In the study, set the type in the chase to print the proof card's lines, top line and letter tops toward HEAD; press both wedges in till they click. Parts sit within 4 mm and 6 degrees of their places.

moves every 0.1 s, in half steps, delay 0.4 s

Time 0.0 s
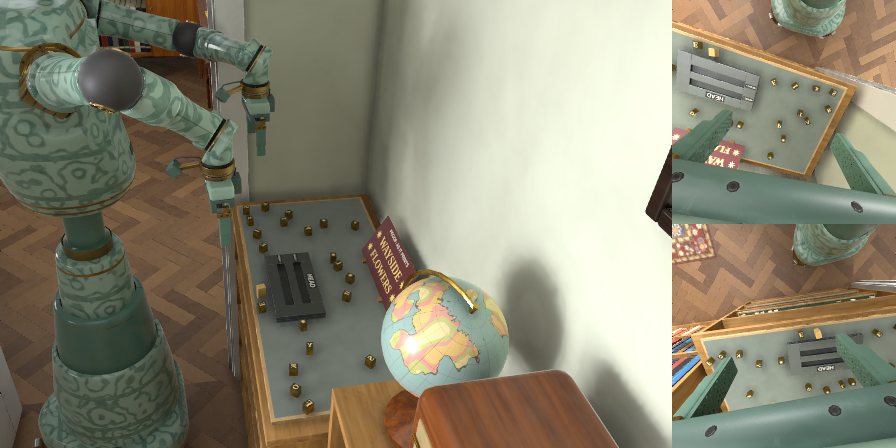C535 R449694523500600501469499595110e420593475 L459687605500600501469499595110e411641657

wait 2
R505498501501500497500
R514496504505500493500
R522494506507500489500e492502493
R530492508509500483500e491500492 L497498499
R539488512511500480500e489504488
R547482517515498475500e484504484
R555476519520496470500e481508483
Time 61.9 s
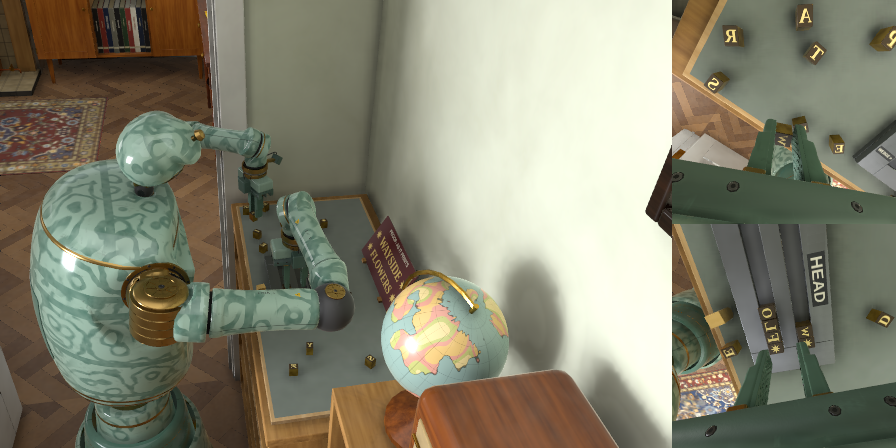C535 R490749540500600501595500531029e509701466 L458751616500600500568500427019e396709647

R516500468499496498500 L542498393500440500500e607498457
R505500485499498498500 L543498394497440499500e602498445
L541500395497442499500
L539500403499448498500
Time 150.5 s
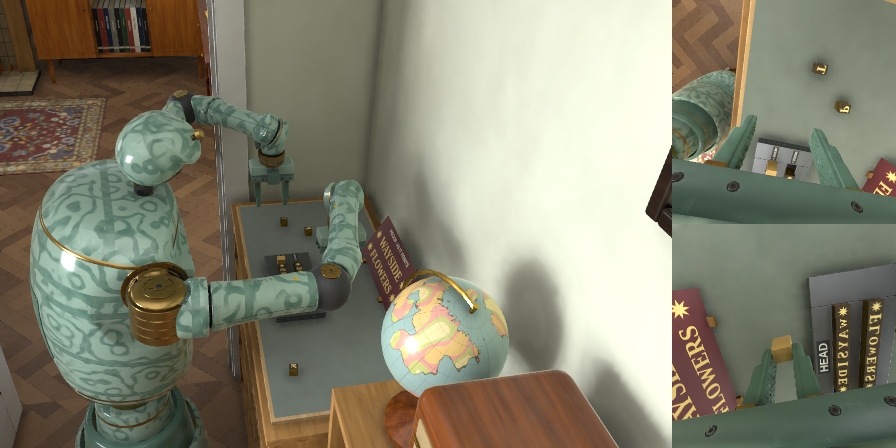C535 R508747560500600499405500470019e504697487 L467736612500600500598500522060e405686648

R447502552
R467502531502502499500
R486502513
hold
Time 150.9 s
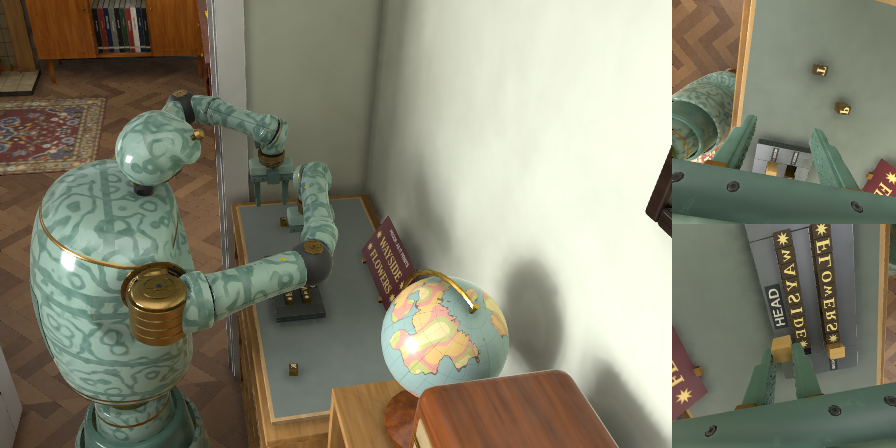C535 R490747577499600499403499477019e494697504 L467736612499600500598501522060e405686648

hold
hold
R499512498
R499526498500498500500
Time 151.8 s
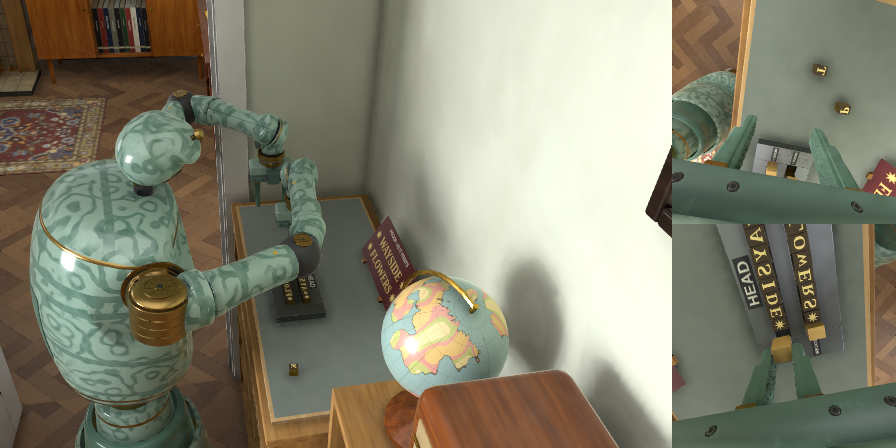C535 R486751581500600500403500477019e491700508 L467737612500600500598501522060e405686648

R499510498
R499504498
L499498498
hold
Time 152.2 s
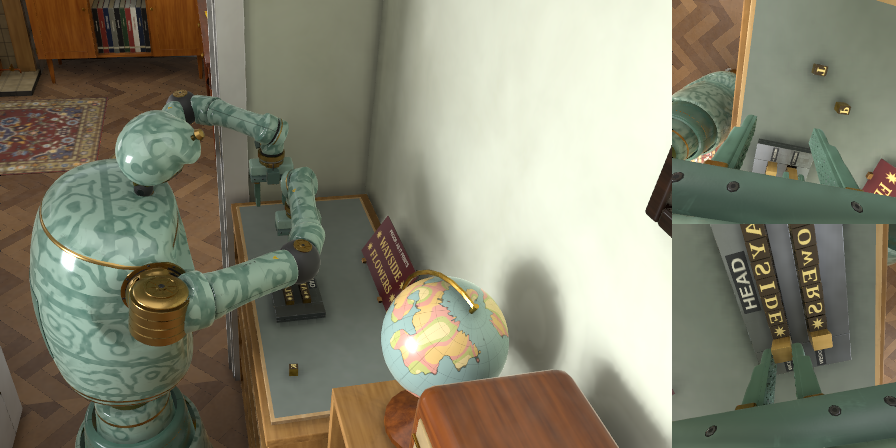C535 R486756581500600499403499476019e490704508 L467737612499600500598501522060e405686648

hold
R500504500
R500510500
R499514498
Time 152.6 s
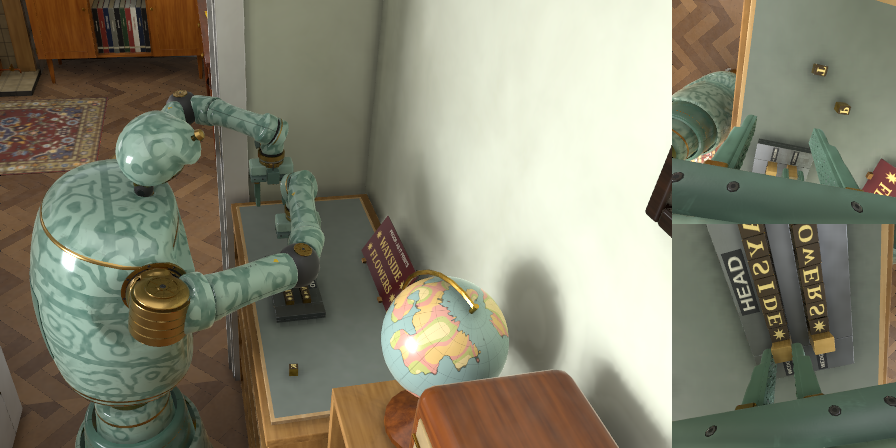C535 R486757581500600500403500476019e490705508 L467736612500600500598501522060e405686648

R499520498
R499522498
R499524498
hold
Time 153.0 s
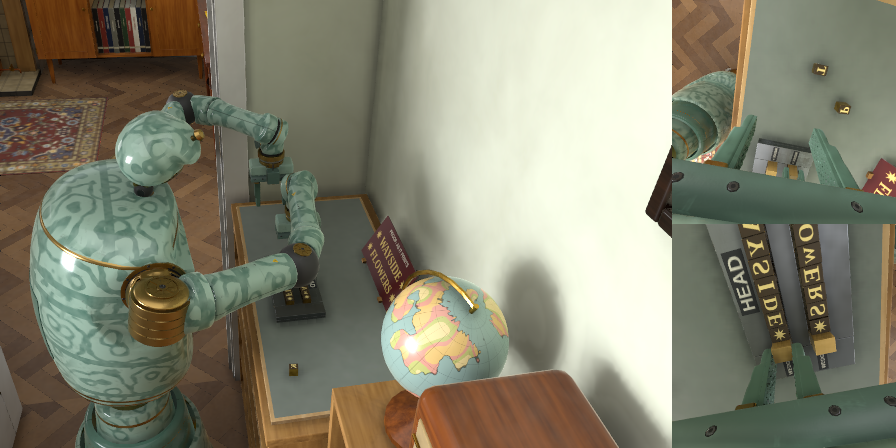C535 R486758581500600500403500476019e490705508 L467736612500600500598500522060e405686648

hold
hold
R499512498
R498504501498500501510
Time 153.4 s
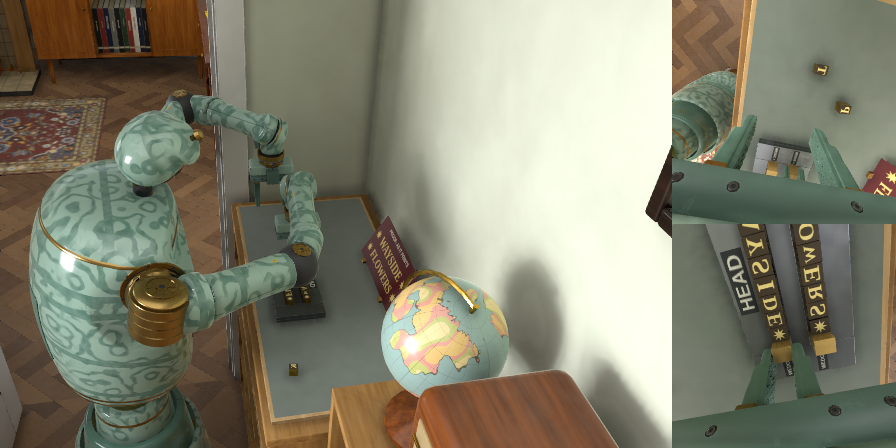C535 R486758581500600500403500476019e490705508 L467736612500600500598500522060e405686648

R498502501
R497498499
hold
R499494498
R500480500
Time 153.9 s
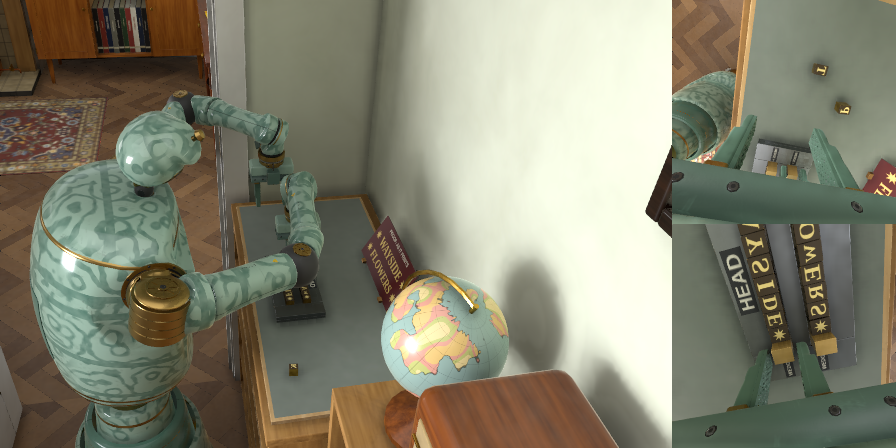C535 R486759581500600499403500476029e490705509 L467737612499600500598501522060e405686648

R502464499500500500508
R504454486
R508452470500500500524
R521454444
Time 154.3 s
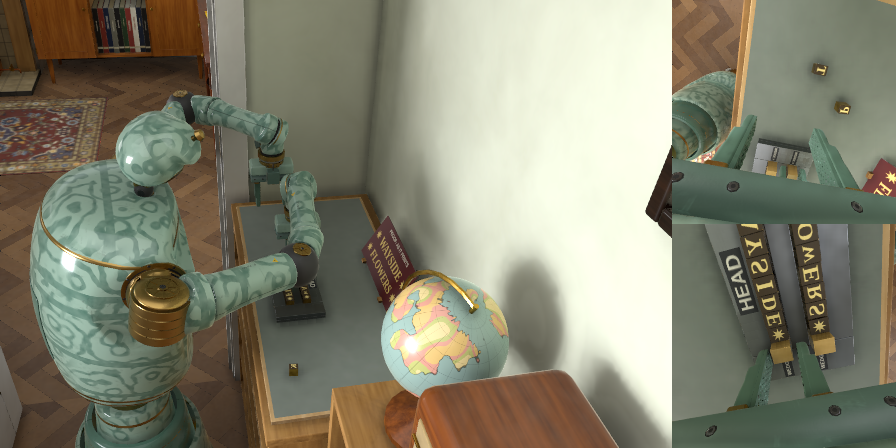C535 R486756581500600499403500476029e490704509 L467736612500600500598501522060e405686648

R529454418
R534452406
R530452408500500500500
R522462430
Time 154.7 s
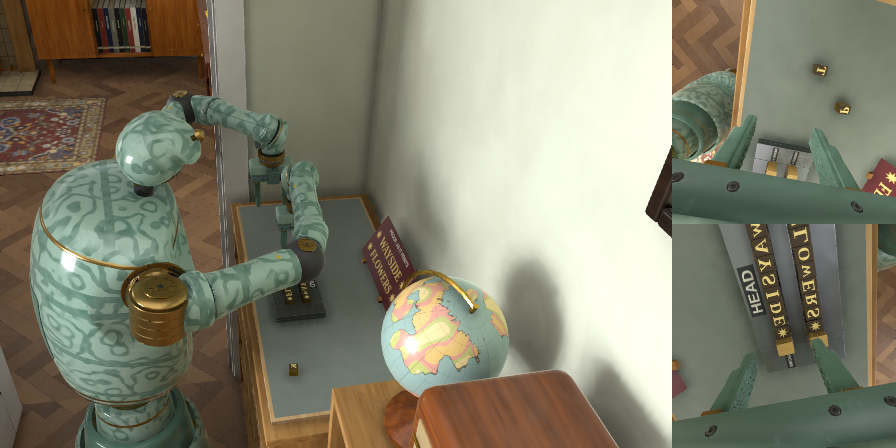C535 R488747575500600499403500476060e495699503 L467736612500600500598500522060e405686648

R513474455
R507486480
hold
hold
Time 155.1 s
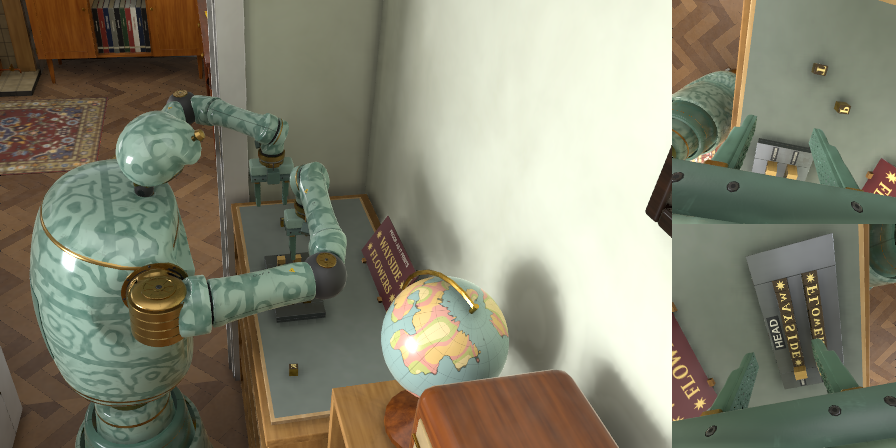C535 R494738558501600500403501476060e505694486 L467736612500600500598500522060e405686648

R499500498
hold
hold
hold
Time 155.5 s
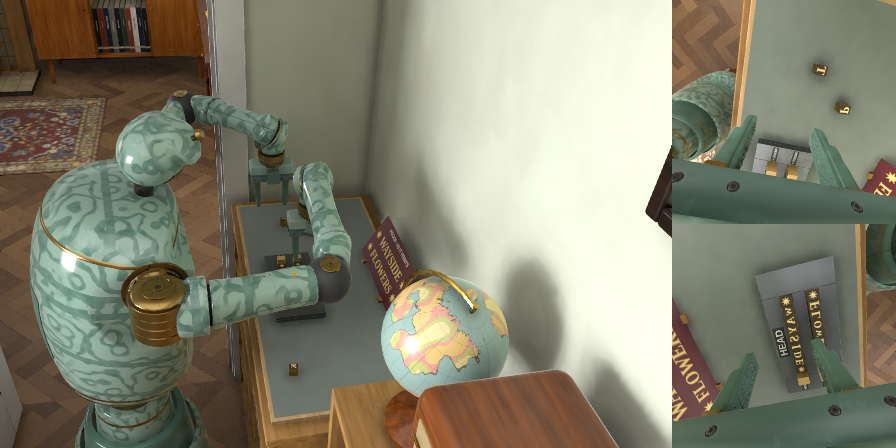C535 R495736555500600500403500476060e506693484 L467736612500600500598501522060e405686648

hold
hold
hold
hold
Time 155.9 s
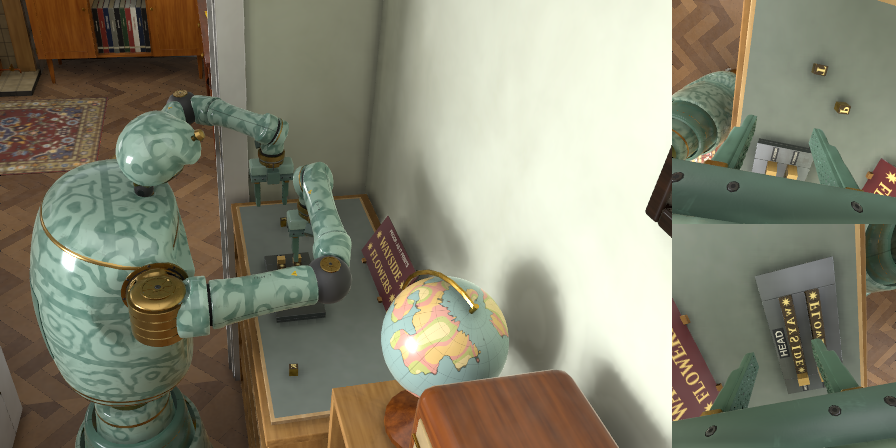C535 R495736555500600499403500476060e506693484 L467736612500600500598501522060e405686648

hold
hold
hold
hold
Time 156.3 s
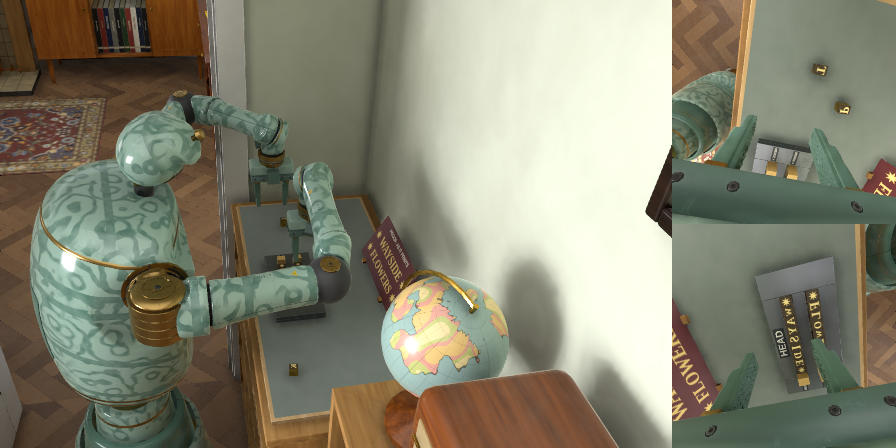C535 R495736555500600499403500476060e506693484 L467736612500600500598501522060e405686648

done
